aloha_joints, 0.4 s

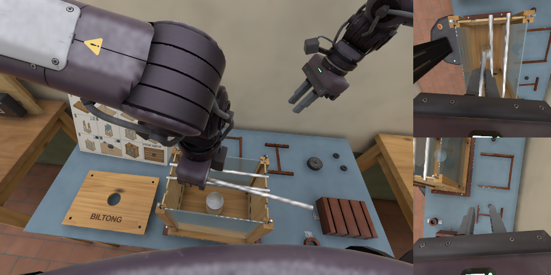R joints 131 58 -128 97 -74 37 -142, 493 -282 373, 0 35 -94, 100 1 0, 26. L joints 131 14 -101 126 -65 31 -84, 298 -6 367, 0 0 -100, 94 -34 1, 9. Torso joints 763. Base. Head -4 54. Camera 129 -6 744, 58 -4 -81, -7 -100 0
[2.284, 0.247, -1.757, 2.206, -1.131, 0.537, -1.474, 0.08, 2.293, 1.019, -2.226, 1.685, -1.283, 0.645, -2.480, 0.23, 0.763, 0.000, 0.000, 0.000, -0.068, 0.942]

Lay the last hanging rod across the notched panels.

[2.283, 0.242, -1.756, 2.203, -1.131, 0.538, -1.472, 0.00, 2.294, 1.023, -2.228, 1.685, -1.283, 0.644, -2.484, 0.23, 0.763, -0.001, 0.018, 0.140, -0.068, 0.942]
